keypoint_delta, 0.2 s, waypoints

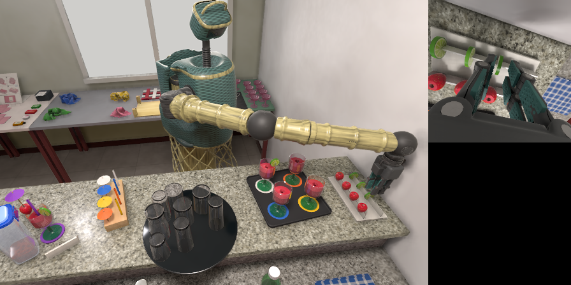R 639 765 665, -1 100 1, 12 1 -99, 24. Base. Camera 1954, -2 61 79, 100 2 0

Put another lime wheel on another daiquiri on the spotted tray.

R500517502 B500500500
